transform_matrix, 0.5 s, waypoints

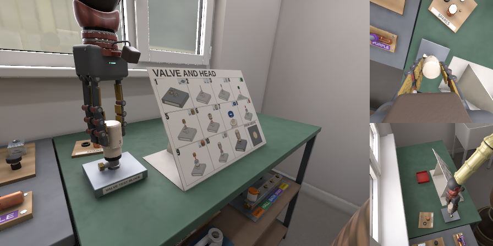R 553 -202 900, 0 0 -100, 0 -100 0, 46. Base. Camera 241 48 1046, 42 -85 -31, -89 -45 4
matrix: 1.000 -0.001 -0.003 0.553 -0.001 -1.000 0.002 -0.202 -0.003 -0.002 -1.000 0.900; gripper: 0.046
base: 0.000 0.000 0.000

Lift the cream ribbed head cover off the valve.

matrix: 1.000 0.000 -0.002 0.553 0.000 -1.000 0.000 -0.202 -0.002 0.000 -1.000 0.906; gripper: 0.035
base: 0.000 -0.001 0.000
